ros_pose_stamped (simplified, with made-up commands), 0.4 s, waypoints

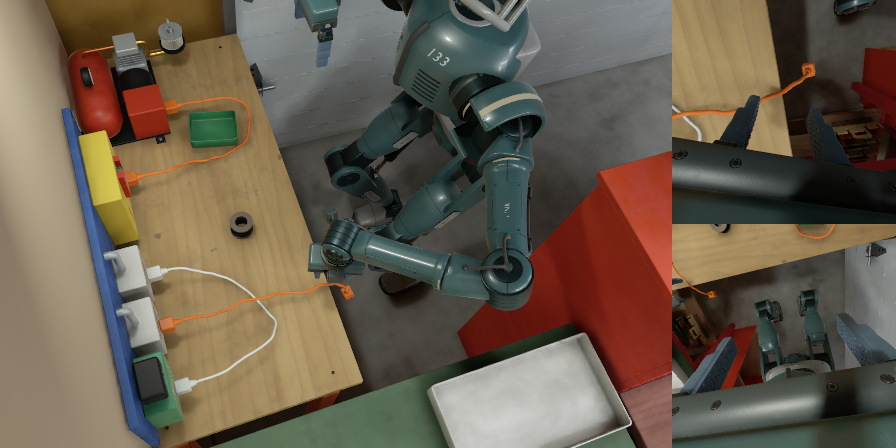R 351 -34 1180, 0 0 -100, 0 -100 0, 110. L 399 306 827, -4 -6 -100, -92 39 1, 52. Base. Camera 684 731 2099, -24 -38 -90, -93 35 10
right_pose: {position: {x: 0.3512, y: -0.0338, z: 1.1796}, orientation: {x: -1.000, y: 0.001, z: 0.000, w: 0.000}}
right_gripper: {position: 0.1100}
left_pose: {position: {x: 0.3985, y: 0.3055, z: 0.8266}, orientation: {x: 0.553, y: -0.833, z: 0.014, w: 0.031}}
left_gripper: {position: 0.0523}
base: {forward: 0.0000, left: 0.0000, turn_left: 0.000}

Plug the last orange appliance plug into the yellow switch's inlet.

right_pose: {position: {x: 0.3510, y: -0.0337, z: 1.1796}, orientation: {x: -1.000, y: 0.001, z: 0.000, w: 0.000}}
left_pose: {position: {x: 0.3540, y: 0.3058, z: 0.8033}, orientation: {x: 0.367, y: -0.929, z: -0.030, w: -0.035}}
base: {forward: 0.0001, left: 0.0000, turn_left: 0.000}
